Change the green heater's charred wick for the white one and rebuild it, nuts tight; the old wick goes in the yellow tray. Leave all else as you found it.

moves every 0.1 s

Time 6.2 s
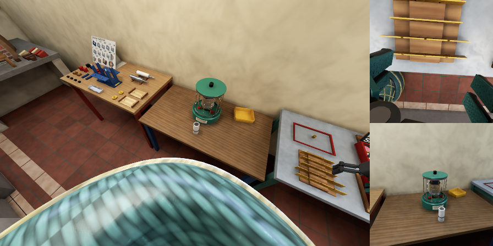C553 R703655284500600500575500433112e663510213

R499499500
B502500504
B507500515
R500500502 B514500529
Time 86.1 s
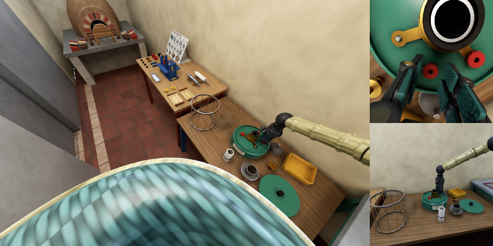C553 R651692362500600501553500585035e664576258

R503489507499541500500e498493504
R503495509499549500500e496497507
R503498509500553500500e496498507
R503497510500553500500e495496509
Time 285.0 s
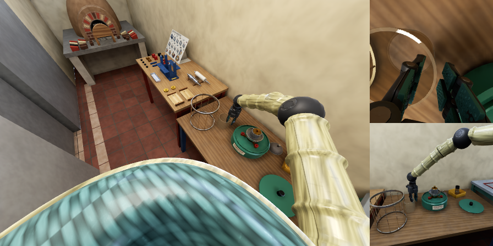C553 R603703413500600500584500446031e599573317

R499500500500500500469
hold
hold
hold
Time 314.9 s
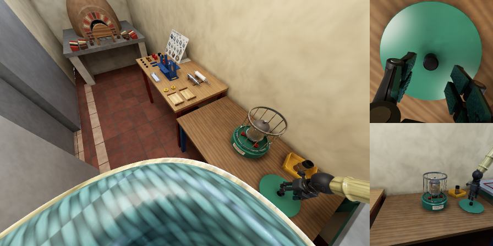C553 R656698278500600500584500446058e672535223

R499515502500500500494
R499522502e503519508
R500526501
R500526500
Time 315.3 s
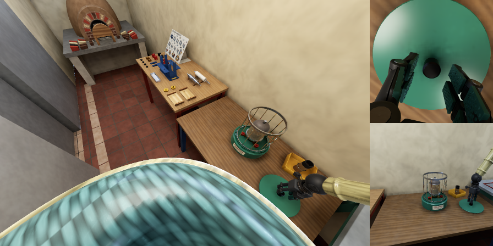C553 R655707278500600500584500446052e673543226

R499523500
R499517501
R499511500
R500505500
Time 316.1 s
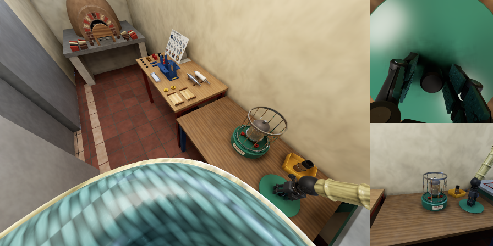C553 R655716278500600500584500446047e673550230

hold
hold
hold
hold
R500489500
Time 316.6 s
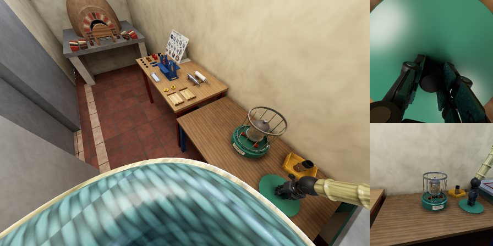C553 R655716278500600500584500446030e673550231

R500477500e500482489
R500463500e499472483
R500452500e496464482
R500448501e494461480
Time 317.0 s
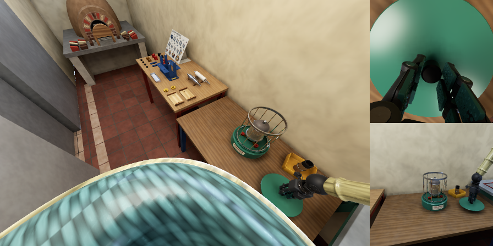C553 R655702278500600501584500446031e672539224

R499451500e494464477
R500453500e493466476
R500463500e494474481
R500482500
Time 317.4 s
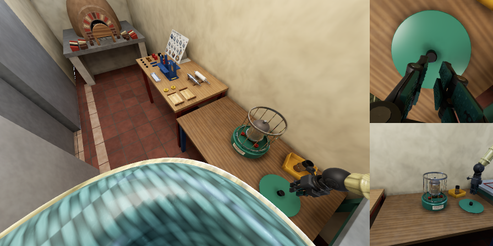C553 R656682278500600501584500446021e669524214

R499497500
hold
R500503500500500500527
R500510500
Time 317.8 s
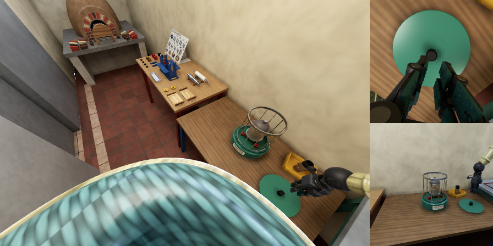C553 R655682278500600500584500446021e669524214

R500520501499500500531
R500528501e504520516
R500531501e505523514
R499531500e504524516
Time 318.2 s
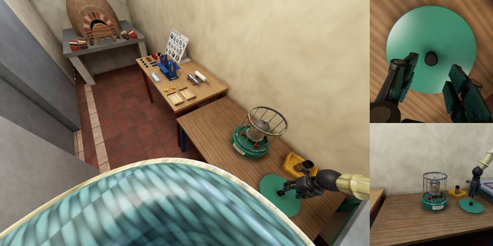C553 R656693278500600499584500446052e671531220

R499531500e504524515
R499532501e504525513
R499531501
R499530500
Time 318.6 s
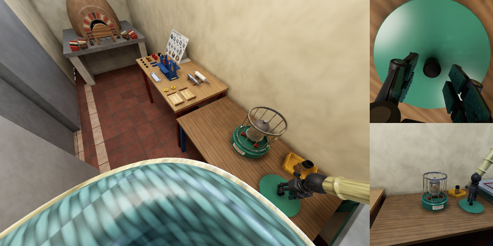C553 R655707278500600499584500446052e673543227

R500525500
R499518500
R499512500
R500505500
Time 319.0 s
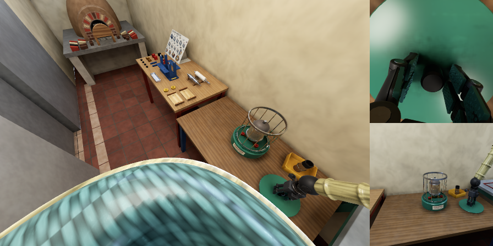C553 R655716278500600499584500446052e673550231

hold
hold
R499499500501500500469
hold
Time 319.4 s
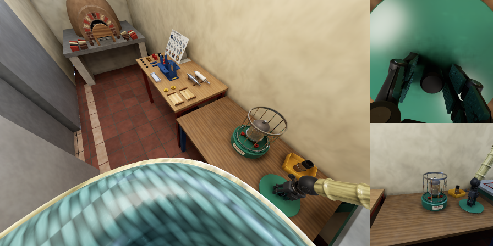C553 R656716278500600500584500446050e673550231

R500500500500500500500
hold
hold
hold
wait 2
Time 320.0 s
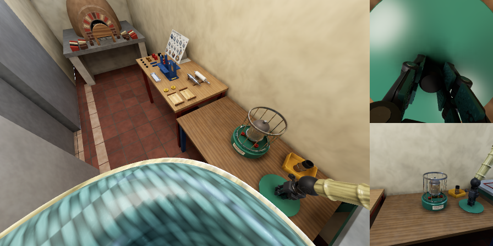C553 R656716278500600500584500446030e673550231

R500489500e500493495
R500477500e500482488
R500463500e498471485
R500453500e496464483
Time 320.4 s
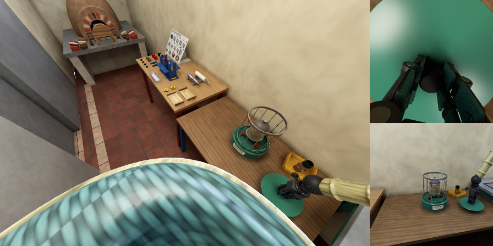C553 R655708278500600500584500446030e672543227

R499448501e494461481
R499448501e493462479
R500449500e493465475
R500448500e492466473
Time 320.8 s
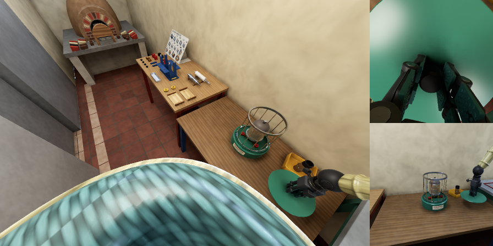C553 R656686278500600500584500446030e670526217

R500448500e490468474
R500448501e489469473
R499448501e489472471
R499448501e488474472
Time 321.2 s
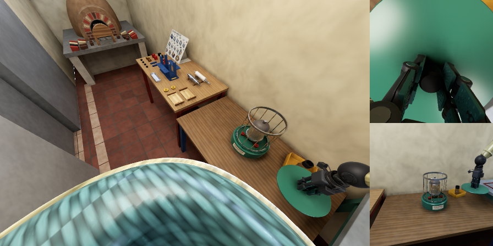C553 R656664278500600500584500446030e666512204

R499446505e487475475
R498446510e487477479
R495448519e487479491
R492454529e489482505
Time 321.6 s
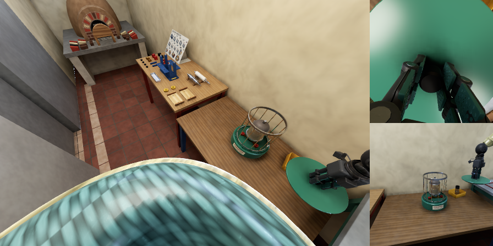C553 R654642283500600500584501446030e660502196

R490463540e491486522
R489474546500500499500e492490534
R488484550e493495542
R487490552e494500546
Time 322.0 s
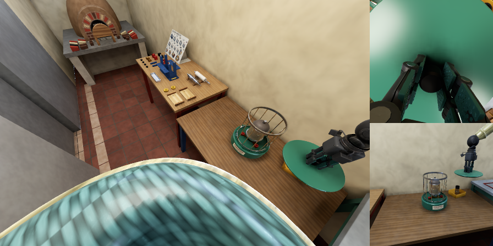C553 R650630301500600499584499446030e657497209

R486495553e494503547
R486497553
R487498553
R487497554e491508546
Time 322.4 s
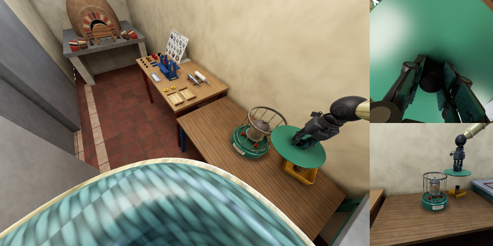C553 R645629324500600499584499446030e653498230

R486498553e491511544
R487498552
R487498552501500500500
R487497552e487514541
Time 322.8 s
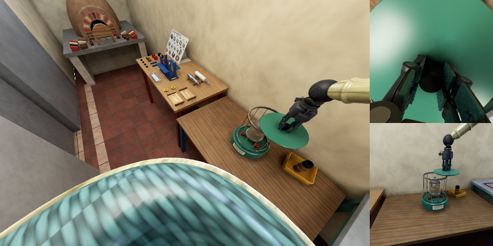C553 R639629348500600499584500446030e648503250

R488498549e488515538
R489498544e487513534
R492498534
R494498522
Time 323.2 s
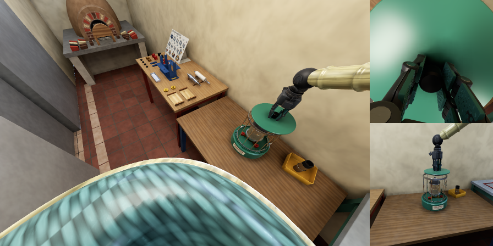C553 R635629367500600499584500446030e642509265

R497497510
hold
hold
hold
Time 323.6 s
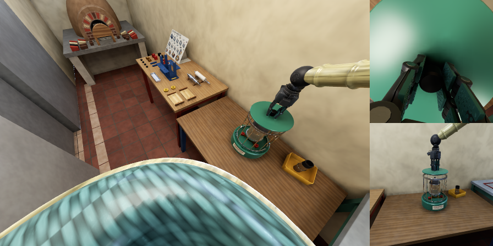C553 R634628370500600500584500446030e641510267

hold
hold
R500505500
R500511500
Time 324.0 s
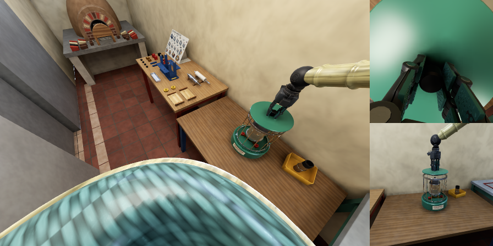C553 R634629370500600500584500446030e641510268

R499512500
R499509500
R499507499
R499506499e503507501
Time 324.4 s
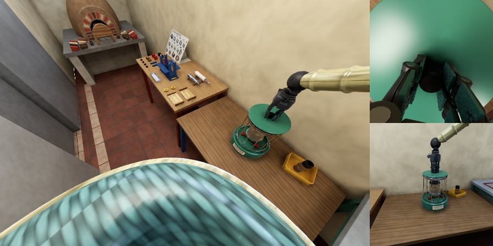C553 R634635370500600500584500446030e641513269

R500506500e503507501
R500505500
R499502500
hold
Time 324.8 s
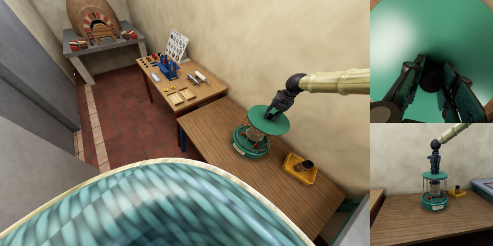C553 R634637370500600500584500446030e642514270

hold
hold
R500502500500500500522
hold
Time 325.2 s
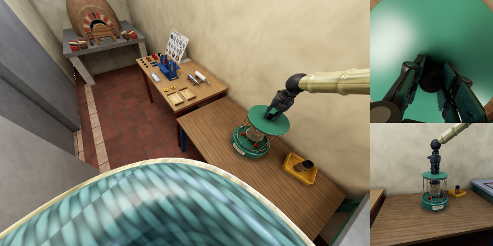C553 R634637370500600500584500446034e642514270

hold
hold
R500498500
R500491500
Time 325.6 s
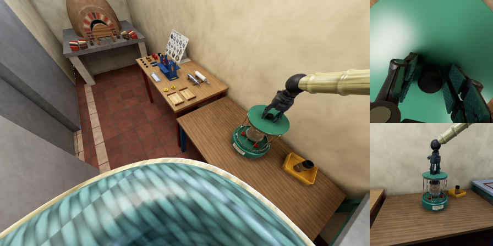C553 R634637370500600500584500446052e642515270

R499481500
R499472500
R499466499499500500505e498484490
R497463496e499482486
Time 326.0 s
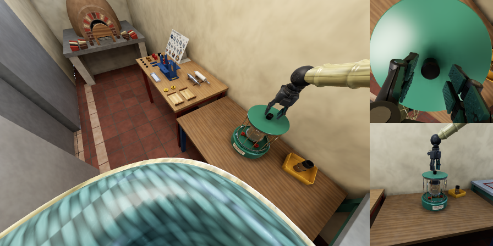C553 R634626370500600500584500446054e641509266

R494465491500500500512e499480483
R491467485
R487468480500500500509
R485471477
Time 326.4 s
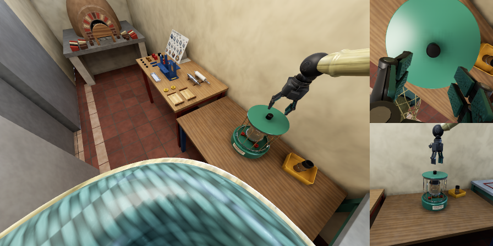C553 R630611364500600500584500446075e640498258

R486475477499500500505
R489482482e500487482
R492488488e502493487
R496494494e501496493
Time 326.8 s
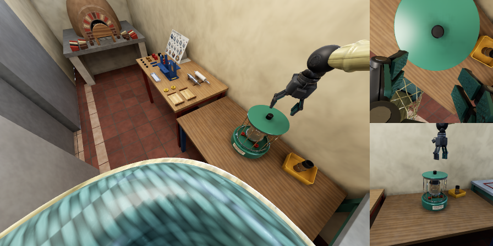C553 R625603355501600500584500446080e639491250

Re500498498
hold
hold
hold
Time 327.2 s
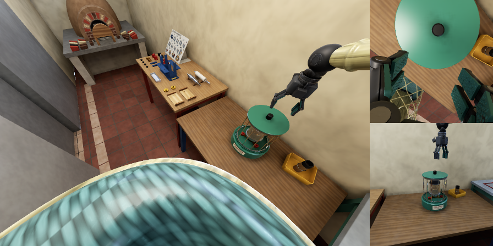C553 R625603355500600500584500446080e639491250

hold
R499500500
hold
hold
hold
